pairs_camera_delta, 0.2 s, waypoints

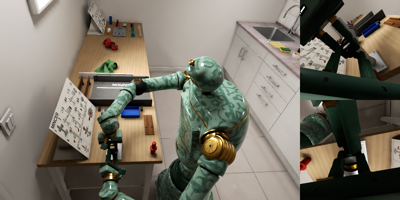R -191 251 1025, -1 76 65, -100 5 -8, 24. L -189 270 1006, -9 -65 75, 54 60 59, 37. Base. Camera 1811, 8 -76 -65

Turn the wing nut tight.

R: position x=+1 y=+0 z=+1 rotation rx=+0.3 ry=+0.1 rz=+0.0 grip=-24 | L: position x=+0 y=+0 z=+0 rotation rx=-0.3 ry=+0.1 rz=+0.0 grip=+13 | base forward=+0 left=+0 turn_left=+0.0
